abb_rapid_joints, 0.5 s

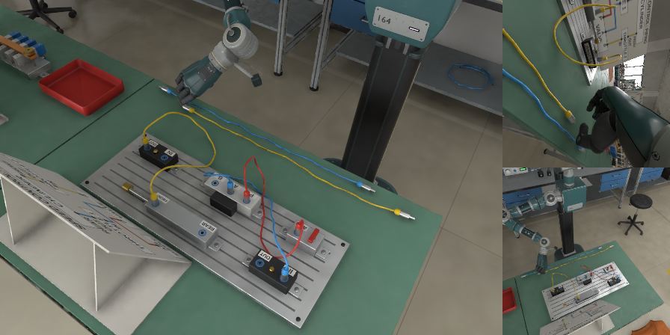R joints 34 85 -66 127 12 -72 53, 422 -413 44, 2 -60 -80, 100 0 2, 14, tips 17 26 106, 17 68 108, 6 43 74, -10 40 66, -22 39 59. Torso joints 668. Base. Camera 1082 217 782, -56 -35 -75, -56 83 3
MoveAbsJ [34.3,85.2,-65.6,127.2,12.0,-71.6,53.0], vmax, fine, tool0;
g_MoveTo 14.2;
Set_thumb [17.3,26.4,106.5];
Set_index [17.3,67.7,108.1];
Set_middle [6.4,43.5,74.2];
Set_ring [-10.0,39.9,65.9];
Set_little [-21.6,39.1,59.5];
Set_torso [668.1];
Set_base [0.0,0.0,0.0];

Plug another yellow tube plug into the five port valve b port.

MoveAbsJ [33.7,84.6,-66.0,126.5,11.0,-71.5,53.7], vmax, fine, tool0;
g_MoveTo 13.9;
Set_thumb [18.0,26.6,106.2];
Set_index [17.3,67.3,108.2];
Set_middle [6.4,43.2,74.6];
Set_ring [-10.1,39.9,65.6];
Set_little [-21.4,39.1,59.5];
Set_base [0.0,-0.1,0.0];
